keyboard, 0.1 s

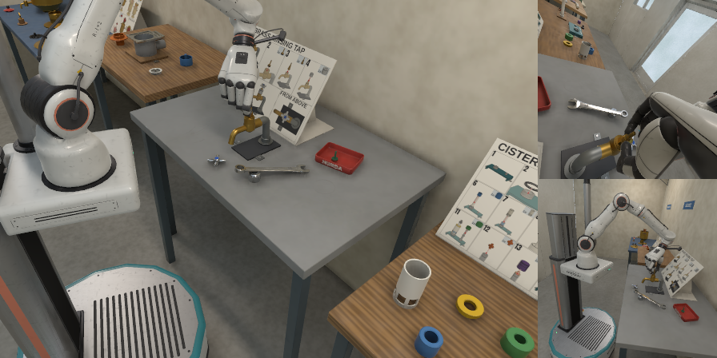R -44 590 1063, 1 100 -4, -9 -4 -100, 4, tips 22 45 155, 26 78 156, 9 63 91, -14 58 81, -31 59 73. Base. Camera 1570, 2 62 78, 100 -4 0

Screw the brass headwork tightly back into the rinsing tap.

> w1 e11 x4 ring -1 2 -1 little 0 1 -1
